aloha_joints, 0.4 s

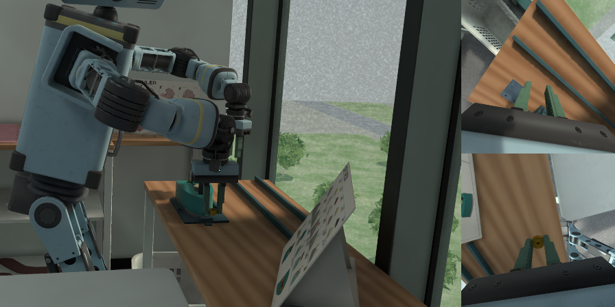R joints 80 78 -86 123 75 -77 -49, 341 -373 917, 0 0 -100, -100 -10 0, 22. L joints 99 41 -101 99 85 -77 -84, 471 208 933, 0 0 -100, 60 -80 0, 28. Torso joints 497. Base. Camera 160 -1873 1394, 14 97 -21, 99 -13 6
[1.724, 0.717, -1.769, 1.731, 1.478, -1.340, -1.470, 0.26, 1.388, 1.354, -1.505, 2.147, 1.311, -1.343, -0.848, 0.20, 0.497, 0.000, 0.000, 0.000]

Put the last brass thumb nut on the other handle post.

[1.724, 0.718, -1.769, 1.732, 1.478, -1.340, -1.470, 0.26, 1.495, 1.165, -1.503, 2.258, 1.349, -1.486, -0.571, 0.13, 0.496, 0.000, 0.000, 0.000]
